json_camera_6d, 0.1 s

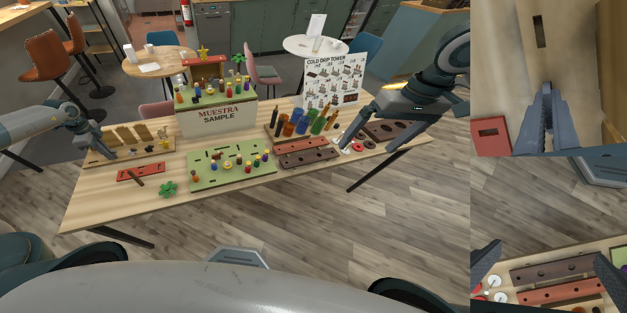R 396 -31 473, 0 60 80, -99 -9 7, 128. L -601 -6 752, 0 60 80, -26 -77 58, 9. Base. Camera 639, 0 -60 -80
{"right": {"position": [0.396, -0.031, 0.473], "rotation": [-0.109, 0.792, -0.601, -0.994, -0.086, 0.066], "gripper": 0.128}, "left": {"position": [-0.601, -0.006, 0.752], "rotation": [-0.964, 0.212, -0.158, -0.265, -0.771, 0.579], "gripper": 0.009}, "base": [0.000, 0.000, 0.000]}

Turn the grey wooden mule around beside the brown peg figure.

{"right": {"position": [0.396, -0.031, 0.473], "rotation": [-0.108, 0.793, -0.600, -0.994, -0.086, 0.065], "gripper": 0.128}, "left": {"position": [-0.600, -0.011, 0.746], "rotation": [-0.964, 0.212, -0.158, -0.264, -0.771, 0.579], "gripper": 0.000}, "base": [0.000, 0.000, 0.000]}
